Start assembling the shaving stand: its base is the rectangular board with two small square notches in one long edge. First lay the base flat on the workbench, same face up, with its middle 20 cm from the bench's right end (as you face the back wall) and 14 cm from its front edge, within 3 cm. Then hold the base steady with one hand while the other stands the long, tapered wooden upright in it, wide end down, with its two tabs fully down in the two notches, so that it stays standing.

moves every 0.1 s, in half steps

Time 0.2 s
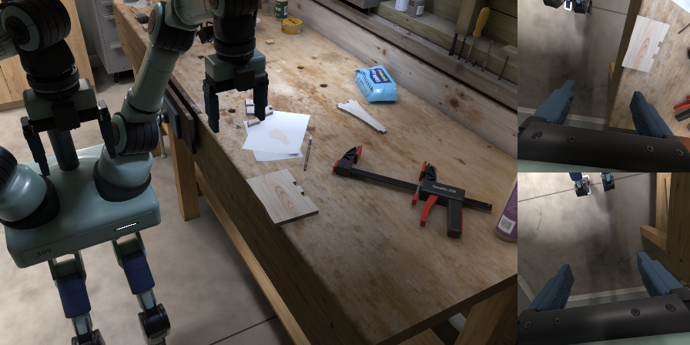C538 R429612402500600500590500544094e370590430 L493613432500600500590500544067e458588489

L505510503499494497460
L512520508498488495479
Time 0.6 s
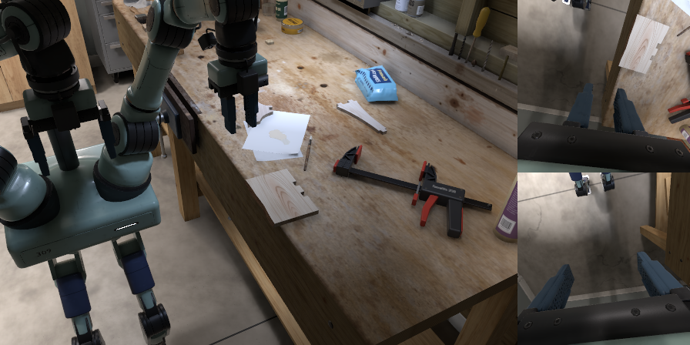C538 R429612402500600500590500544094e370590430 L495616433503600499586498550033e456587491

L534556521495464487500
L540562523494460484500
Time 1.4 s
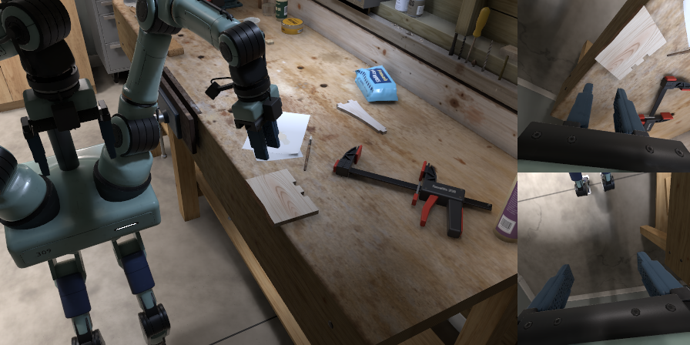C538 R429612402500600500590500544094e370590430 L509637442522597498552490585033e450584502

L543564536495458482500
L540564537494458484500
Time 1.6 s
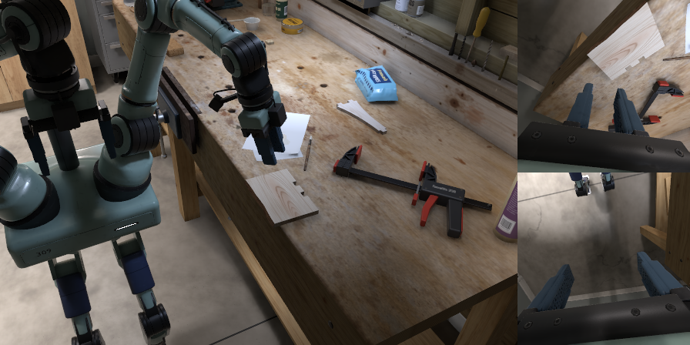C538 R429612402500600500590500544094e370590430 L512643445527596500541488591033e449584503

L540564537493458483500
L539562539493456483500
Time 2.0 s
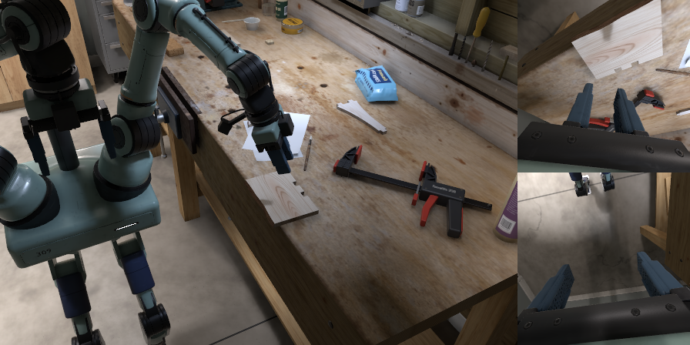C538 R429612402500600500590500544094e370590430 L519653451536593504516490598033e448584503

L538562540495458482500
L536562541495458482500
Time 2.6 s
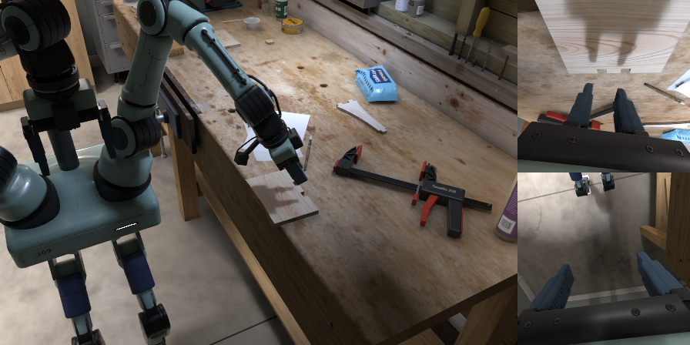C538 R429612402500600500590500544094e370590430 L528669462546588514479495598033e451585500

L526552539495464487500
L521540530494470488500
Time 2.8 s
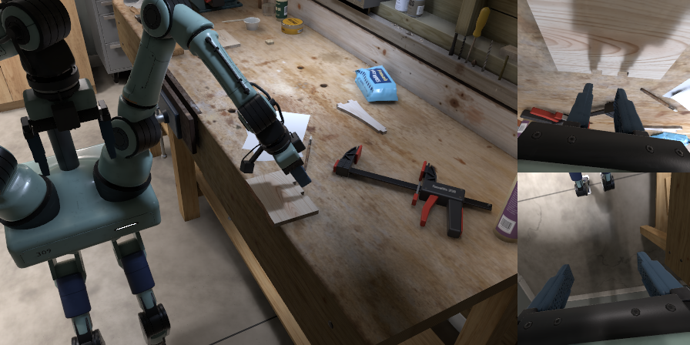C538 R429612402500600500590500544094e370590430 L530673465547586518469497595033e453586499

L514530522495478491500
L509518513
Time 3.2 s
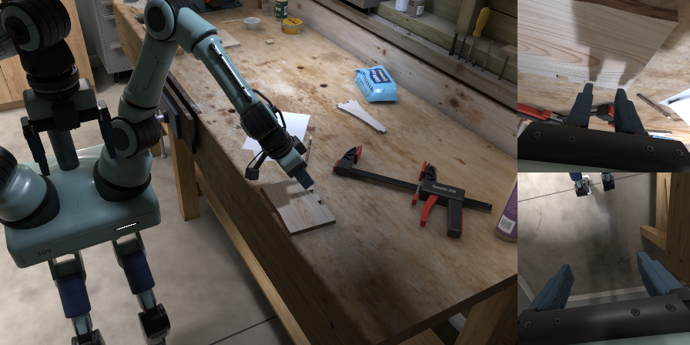C538 R429612402500600500590500544094e370590430 L532676467549585520461500592033e455587498

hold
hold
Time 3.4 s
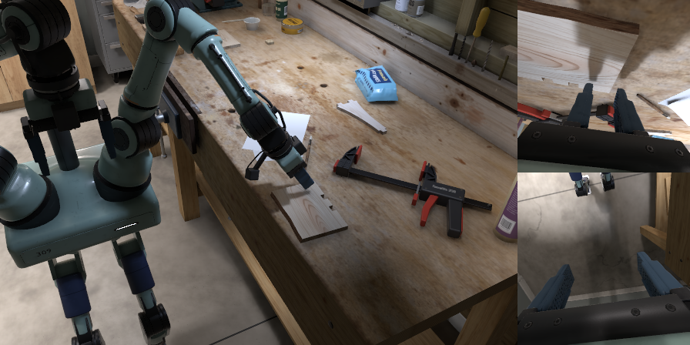C538 R429612402500600500590500544094e370590430 L532676467549585520461500592033e455587498

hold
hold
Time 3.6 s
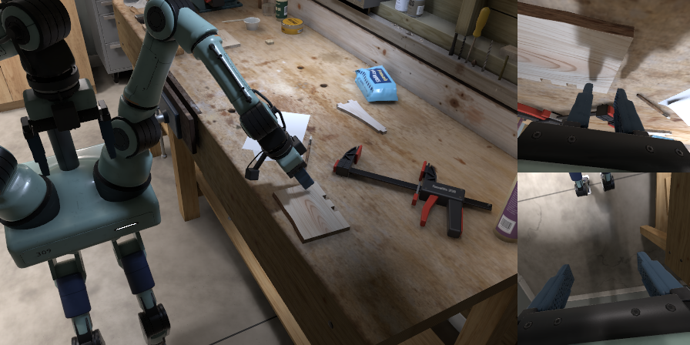C538 R429612402500600500590500544094e370590430 L532676467549585520461500592033e455587498

hold
L510494494
L518488486
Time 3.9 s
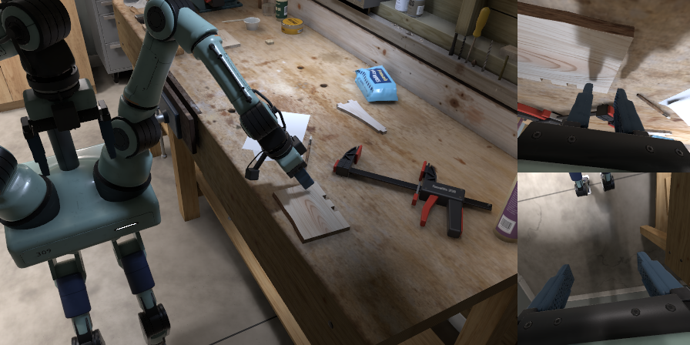C538 R429612402500600500590500544094e370590430 L532676467549585520461500592033e456587498

L535488473500502500500
L547490462500504500500
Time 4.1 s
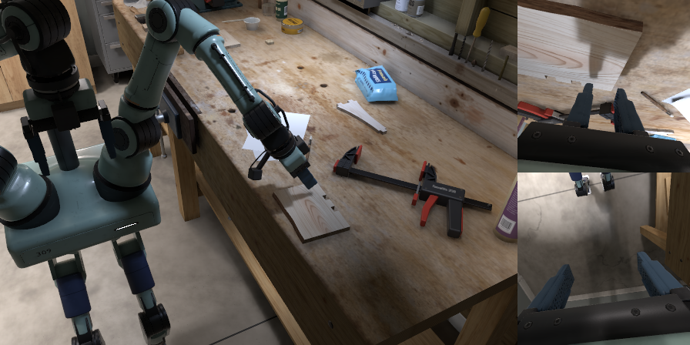C538 R429612402500600500590500544094e370590430 L534675466549585520462500592033e457587497

L557498454500504500500
L560504453500506500500
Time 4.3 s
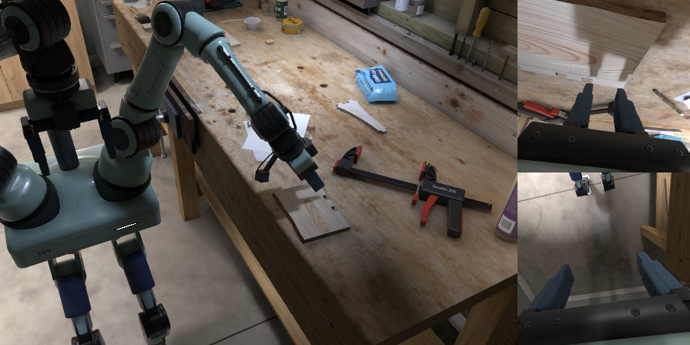C538 R429612402500600500590500544094e370590430 L539674462549585519463500593033e460589494

L549512462
L538514472
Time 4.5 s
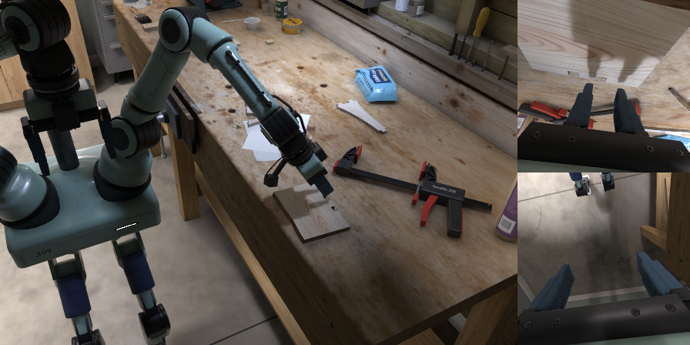C538 R429612402500600500590500544094e370590430 L543675458549585519464500593033e464591492

L521512484501502498500
L511506492
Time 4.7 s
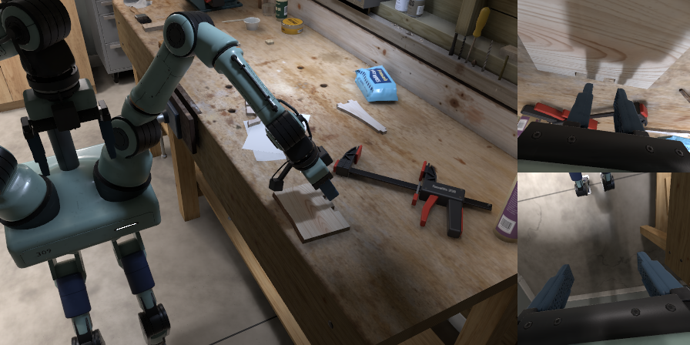C538 R429612402500600500590500544094e370590430 L546676457549585519464500593033e466593490

hold
hold
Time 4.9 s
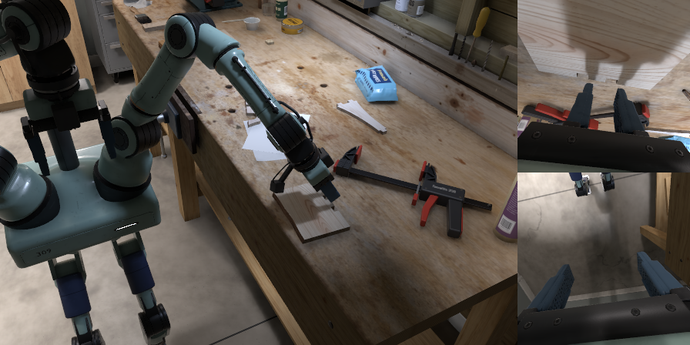C538 R429612402500600500590500544094e370590430 L546676456549585519465500594033e467593490

hold
L501498498
L504498497
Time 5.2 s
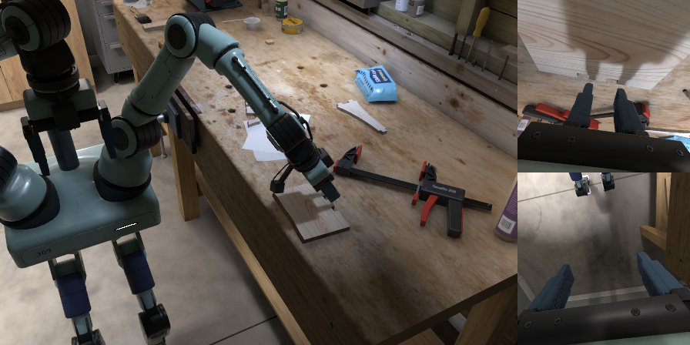C538 R429612402500600500590500544094e370590430 L546676456550585519465500594033e467593490

L507496495
L510498494
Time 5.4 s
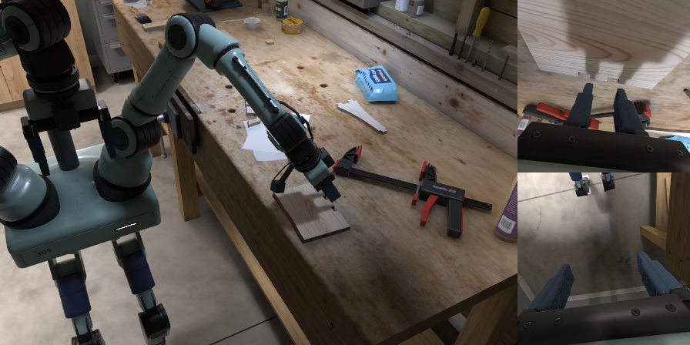C538 R429612402500600500590500544094e370590430 L546676456550585519465500594033e467593489

L511498492
L511498492
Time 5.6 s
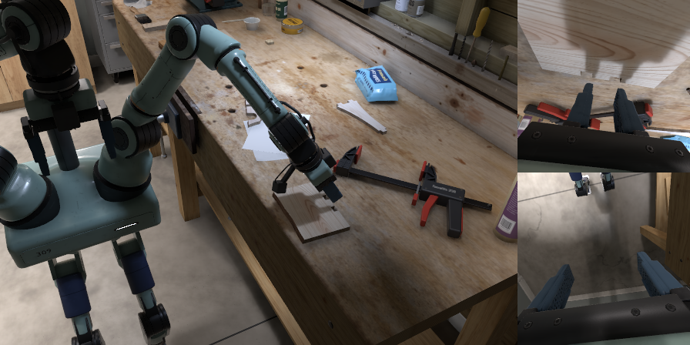C538 R429612402500600500590500544094e370590430 L547676455550585519465500594033e468594489

L510500494
L507502495
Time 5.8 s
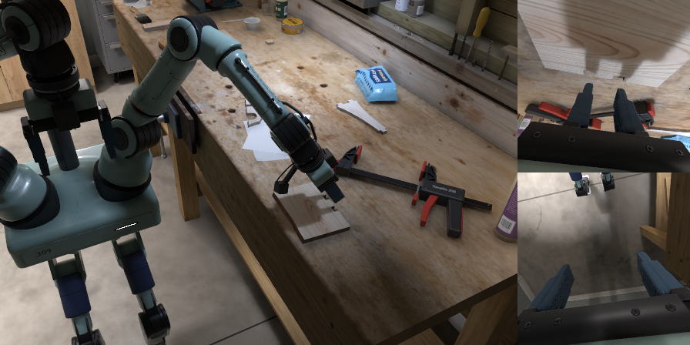C538 R429612402500600500590500544094e370590430 L548676454550585519465500594033e468594488

hold
hold
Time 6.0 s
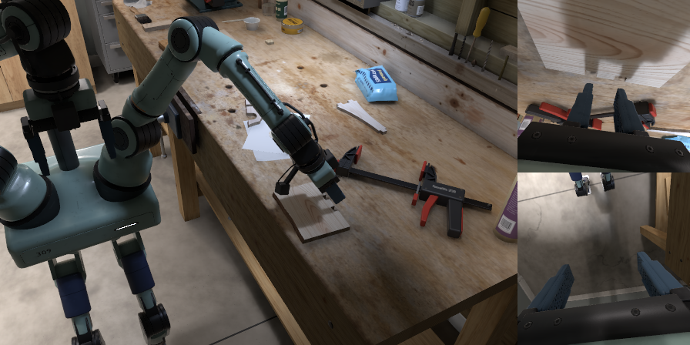C538 R429612402500600500590500544094e370590430 L549676454550585519465500594033e469595488

hold
hold
L500510500
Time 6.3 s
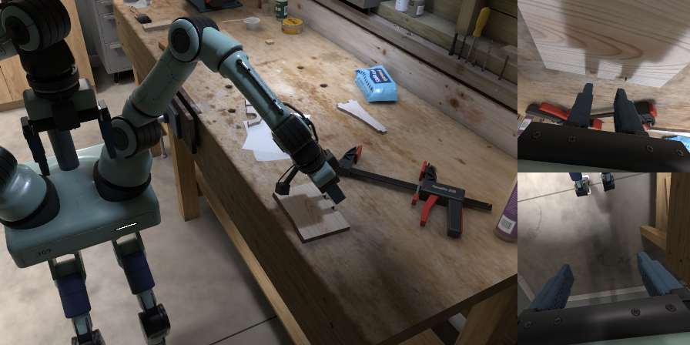C538 R429612402500600500590500544094e370590430 L549676454550585519465500594033e469595488

L500520500
L500532500
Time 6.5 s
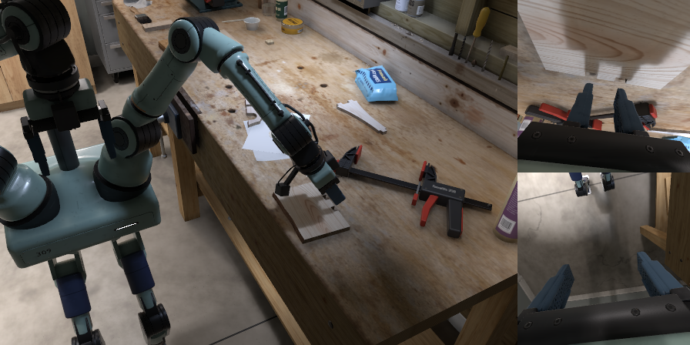C538 R429612402500600500590500544094e370590430 L549677454550585519465500594033e469595488

L500536500
L500530500
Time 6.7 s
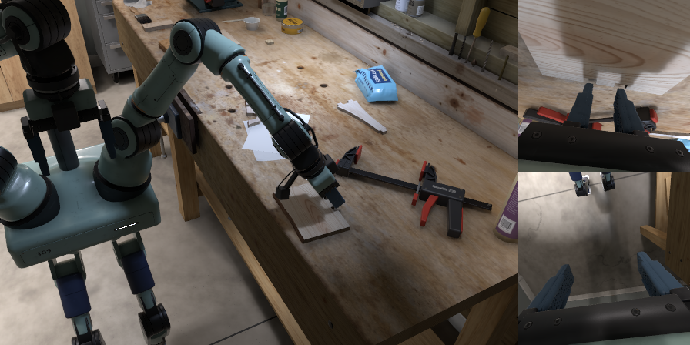C538 R429612402500600500590500544094e370590430 L549680454550585519465500594033e470596487

L500520500
L500508500
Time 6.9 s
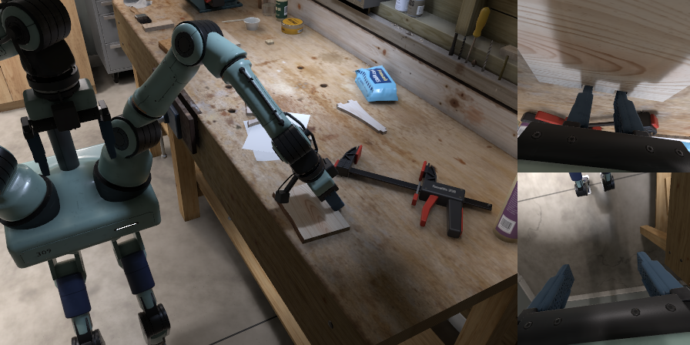C538 R429612402500600500590500544094e370590430 L549682454550585519465500594033e471596487

hold
hold
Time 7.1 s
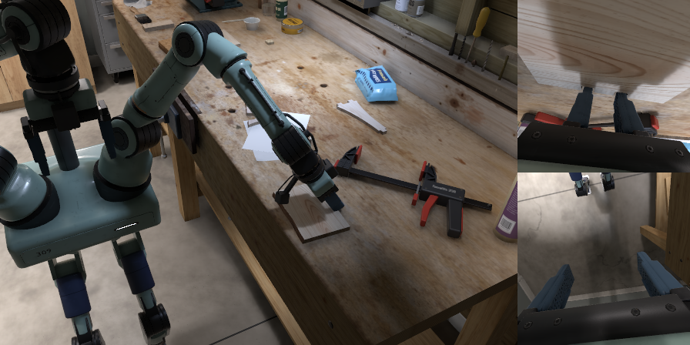C538 R429612402500600500590500544094e370590430 L549683454550585519465500594033e471596487

L500500500500500500467
hold
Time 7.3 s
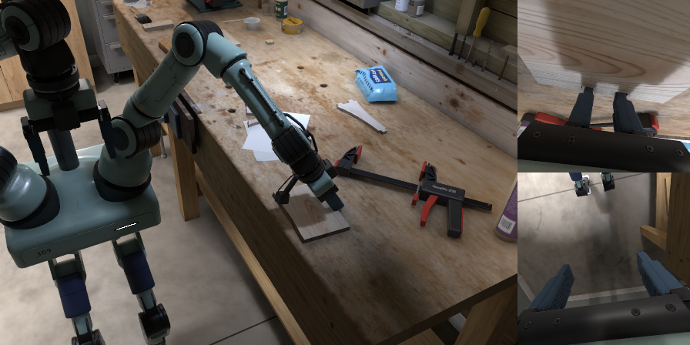C538 R429612402500600500590500544094e370590430 L549683454550585519465500594025e471596487

hold
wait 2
L500492500
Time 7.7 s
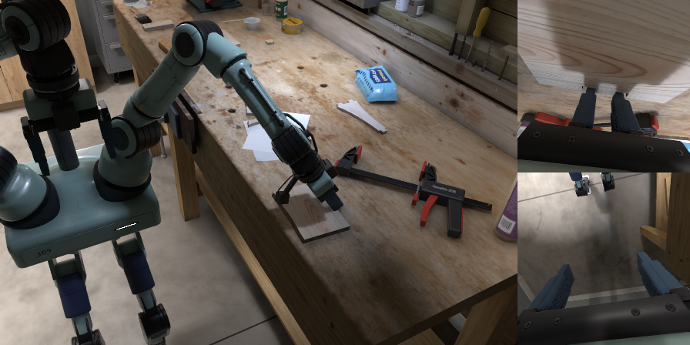C538 R429612402500600500590500544094e370590430 L549683454550585519465500594025e471596487

L500486500
L500478500
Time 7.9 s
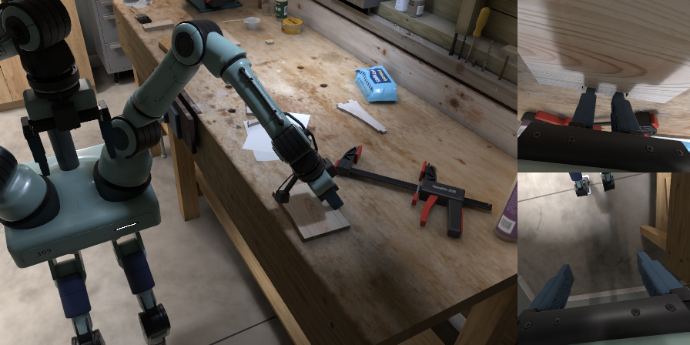C538 R429612402500600500590500544094e370590430 L549682454550585519465500594025e470596487

L498476499
L498480499
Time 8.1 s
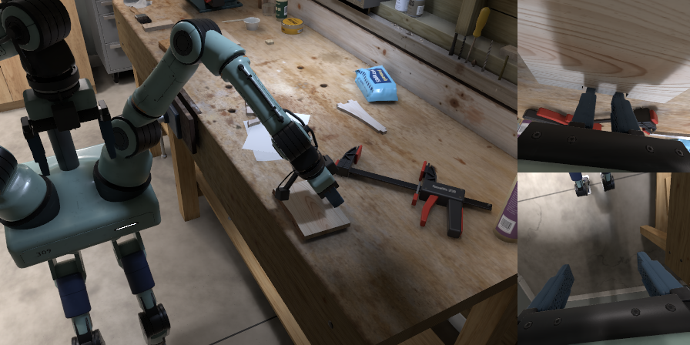C538 R429612402500600500590500544094e370590430 L549679454550585519465500594025e470595487

hold
hold
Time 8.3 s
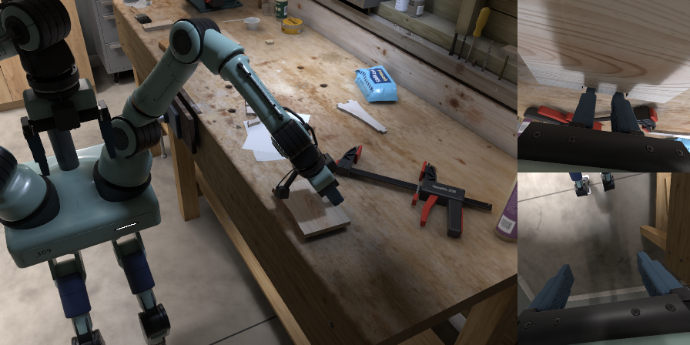C538 R429612402500600500590500544094e370590430 L549679454550585519465500594025e469595488

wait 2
L505500494499504502500
L511500485499512502500
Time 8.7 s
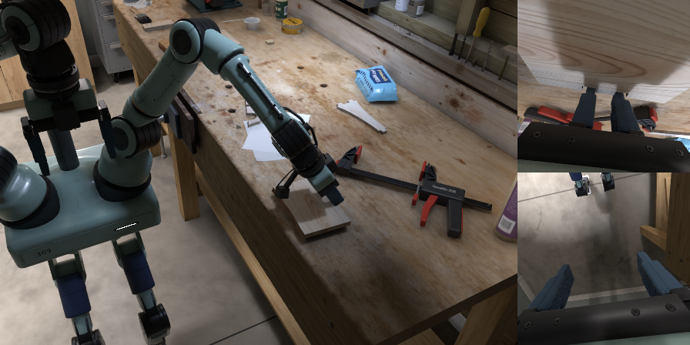C538 R429612402500600500590500544094e370590430 L549679454550585519465500594025e469595487

L521500470499524502500
L529500458500534500500
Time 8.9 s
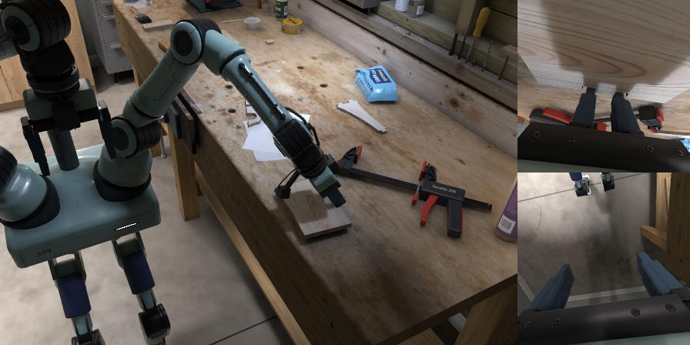C538 R429612402500600500590500544094e370590430 L550679452550585516470500595025e470596487

L534500448500542500500
L534500443500546500500
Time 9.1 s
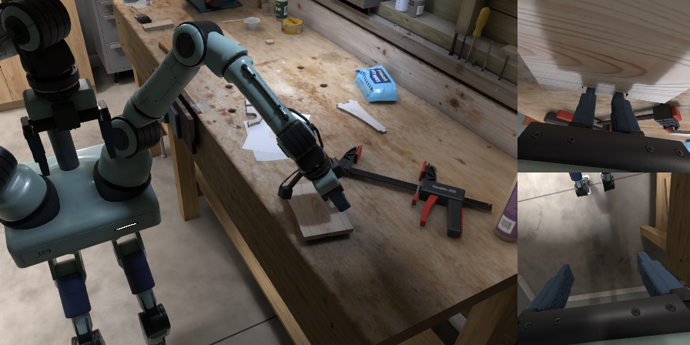C538 R429612402500600500590500544094e370590430 L553679448552585510481500598025e471597486

L535500441498548499500
L534500439498548499500
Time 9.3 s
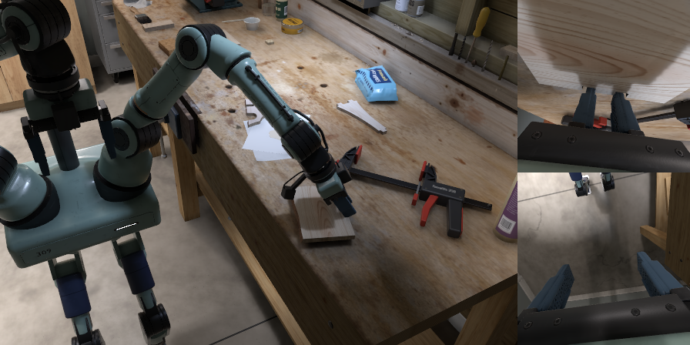C538 R429612402500600500590500544094e370590430 L556679443553585503495500600025e473598486

L532500438498548499500
L529500439500548500500
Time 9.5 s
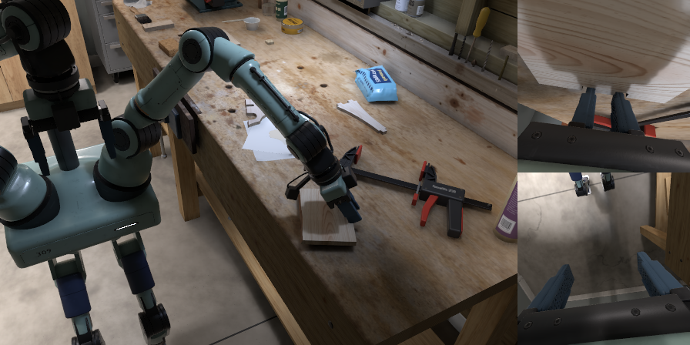C538 R429612402500600500590500544094e370590430 L558679438553585496508500600025e475600485

L528500438500550500500
L527500440500550500500
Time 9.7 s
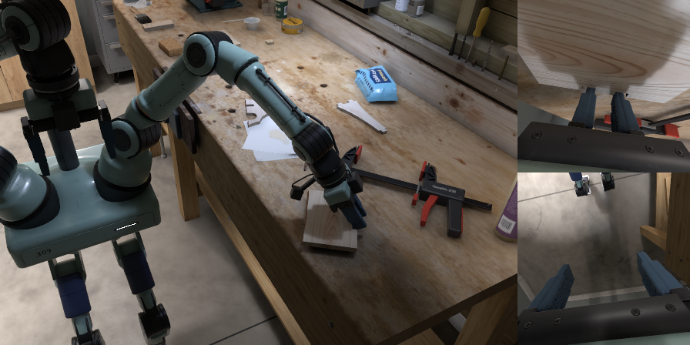C538 R429612402500600500590500544094e370590430 L561679433551585488522500598025e477602485

L524500441500550500500
L523500442500548500500e538538505
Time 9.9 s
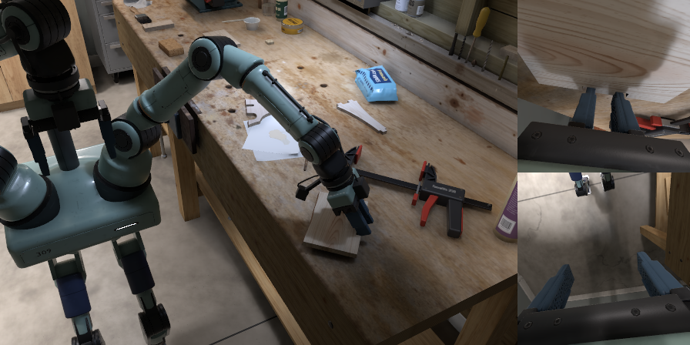C538 R429612402500600500590500544094e370590430 L563679428549585481536500593025e480604484

L520502443500548500500
L520500443498548499500
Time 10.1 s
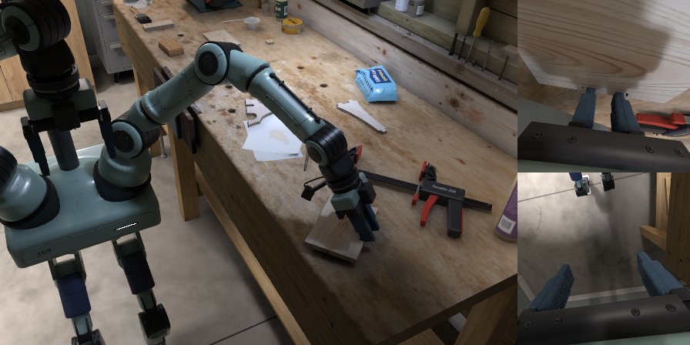C538 R429612402500600500590500544094e370590430 L565679423546585475548500588025e483608485

L518500444498550499500
L515500445498550499500
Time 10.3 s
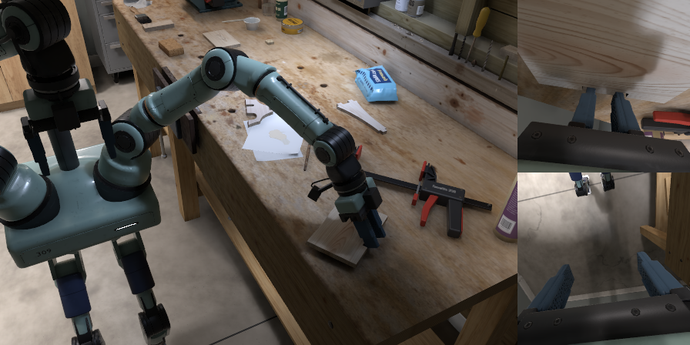C538 R429612402500600500590500544094e370590430 L566680418542585468560500580025e486612485

L512502448500548500500
L512504452500544500500
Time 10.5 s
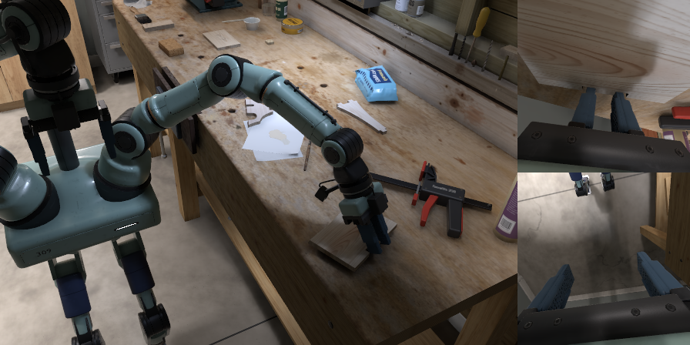C538 R429612402500600500590500544094e370590430 L567680414538585462571500571025e489616484

L507508461500536500500
L506514474500526500500
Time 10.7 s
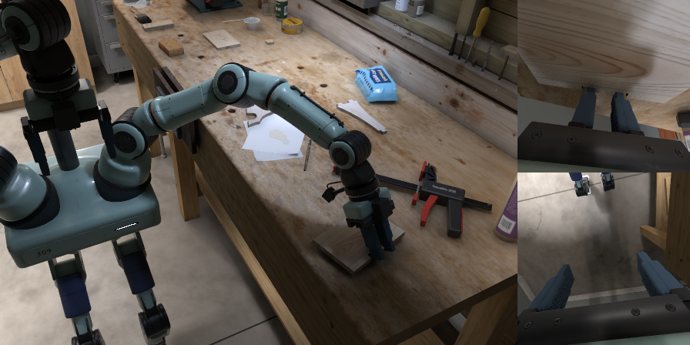C538 R429612402500600500590500544094e370590430 L568680410533585458578500562025e492621483

L502516486
L501514494
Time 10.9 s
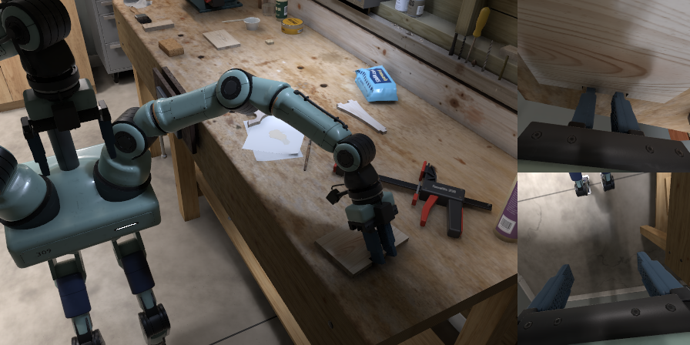C538 R429612402500600500590500544094e370590430 L569682409531585456582500558025e493624482

hold
L498504499500500500510
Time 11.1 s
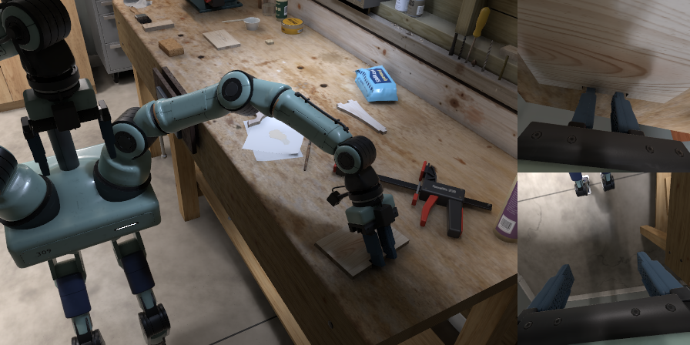C538 R429612402500600500590500544094e370590430 L569682408530585456582500557025e494624482

L500502500500500500508
hold
